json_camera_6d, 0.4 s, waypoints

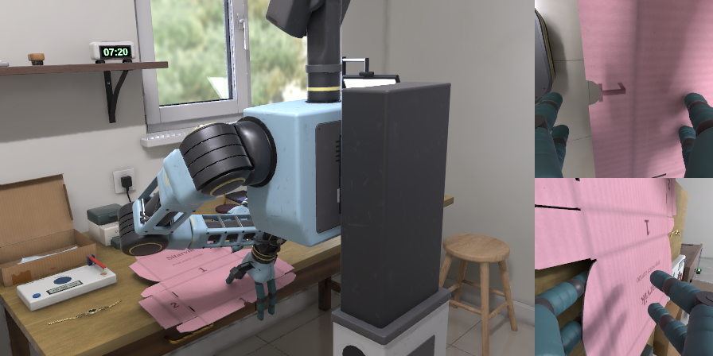R -141 196 1422, -60 70 -38, -45 -69 -56, 50, tips 19 -33 131, 19 33 131, -19 33 131, -19 -33 131. L -44 297 1225, -25 82 52, -62 -55 56, 112, tips 19 66 131, 19 -67 131, -19 -66 131, -19 66 131. Base. Camera 584, -3 -97 -25
{"right": {"position": [-0.141, 0.196, 1.422], "rotation": [0.662, 0.162, -0.731, -0.453, -0.691, -0.564], "gripper": 0.050, "thumb": [0.019, -0.033, 0.131], "index": [0.019, 0.033, 0.131], "middle": [-0.019, 0.033, 0.131], "ring": [-0.019, -0.033, 0.131]}, "left": {"position": [-0.044, 0.297, 1.225], "rotation": [-0.741, 0.188, -0.644, -0.624, -0.546, 0.559], "gripper": 0.112, "thumb": [0.019, 0.066, 0.131], "index": [0.019, -0.067, 0.131], "middle": [-0.019, -0.066, 0.131], "ring": [-0.019, 0.066, 0.131]}, "base": [0.000, 0.000, 0.000]}

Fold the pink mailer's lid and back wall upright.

{"right": {"position": [-0.141, 0.196, 1.422], "rotation": [0.663, 0.162, -0.731, -0.453, -0.691, -0.564], "gripper": 0.050, "thumb": [0.019, -0.033, 0.131], "index": [0.019, 0.033, 0.131], "middle": [-0.019, 0.033, 0.131], "ring": [-0.019, -0.033, 0.131]}, "left": {"position": [-0.042, 0.316, 1.229], "rotation": [-0.742, 0.189, -0.643, -0.624, -0.543, 0.561], "gripper": 0.112, "thumb": [0.019, 0.066, 0.131], "index": [0.019, -0.066, 0.131], "middle": [-0.019, -0.066, 0.131], "ring": [-0.019, 0.065, 0.132]}, "base": [0.000, 0.000, 0.000]}
